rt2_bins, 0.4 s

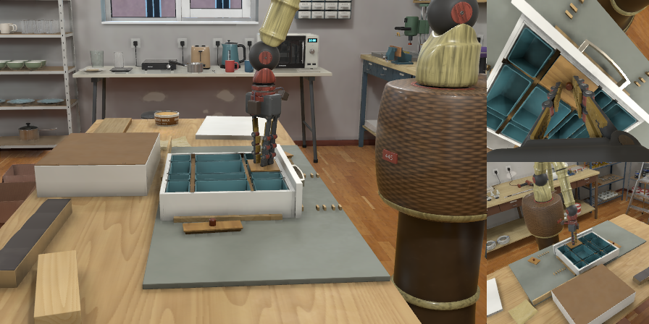R 498 -177 103, 0 -1 -100, -40 92 -1, 26. Base. Camera 1141 1201 509, -38 -89 -27, -92 39 0

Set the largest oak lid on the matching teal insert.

0 123 120 156 127 127 128 198 128 128 128
